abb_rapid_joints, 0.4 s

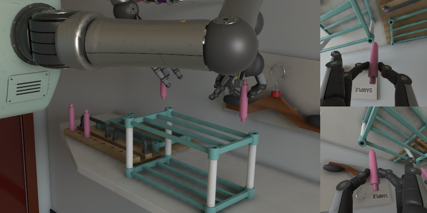R joints 93 73 -76 111 -73 4 8, 574 -329 298, 44 30 -85, -53 85 2, 13, tips 0 -15 144, 23 84 143, 0 16 146, -23 77 145. L joints 115 21 -103 110 -66 -8 67, 578 -9 297, 48 -21 -85, 39 92 -1, 13, tips 0 16 144, 23 -84 143, 0 -15 145, -23 -81 144. Torso joints 806. Base. Camera -411 -1058 593, 66 71 -27, 74 -68 2
T_ROB_R: MoveAbsJ [93.0,73.3,-76.1,111.1,-73.0,4.0,8.4], vmax, fine, tool0;
T_ROB_R: g_MoveTo 13.5;
T_ROB_R: Set_thumb [0.0,-15.4,143.9];
T_ROB_R: Set_index [23.0,83.6,143.3];
T_ROB_R: Set_middle [0.0,15.8,145.9];
T_ROB_R: Set_ring [-23.0,77.4,144.8];
T_ROB_L: MoveAbsJ [115.2,21.3,-102.6,110.0,-65.8,-8.2,67.1], vmax, fine, tool0;
T_ROB_L: g_MoveTo 13.2;
T_ROB_L: Set_thumb [0.0,16.3,143.6];
T_ROB_L: Set_index [23.0,-83.8,143.2];
T_ROB_L: Set_middle [0.0,-14.5,145.2];
T_ROB_L: Set_ring [-23.0,-80.6,144.5];
Set_torso [806.1];
Set_base [0.0,0.0,0.0];

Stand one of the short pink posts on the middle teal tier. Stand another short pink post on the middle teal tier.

T_ROB_R: MoveAbsJ [91.6,75.3,-76.4,108.8,-72.0,2.7,6.1], vmax, fine, tool0;
T_ROB_R: g_MoveTo 0.1;
T_ROB_R: Set_thumb [0.0,13.1,128.2];
T_ROB_R: Set_index [23.0,88.5,139.7];
T_ROB_R: Set_middle [0.0,-26.1,119.0];
T_ROB_R: Set_ring [-23.0,77.5,144.7];
T_ROB_L: MoveAbsJ [114.4,16.7,-102.8,107.0,-67.0,-9.7,71.3], vmax, fine, tool0;
T_ROB_L: g_MoveTo 0.0;
T_ROB_L: Set_thumb [0.0,-10.6,128.9];
T_ROB_L: Set_index [23.0,-88.4,140.0];
T_ROB_L: Set_middle [0.0,25.7,118.5];
T_ROB_L: Set_ring [-23.0,-80.5,144.6];
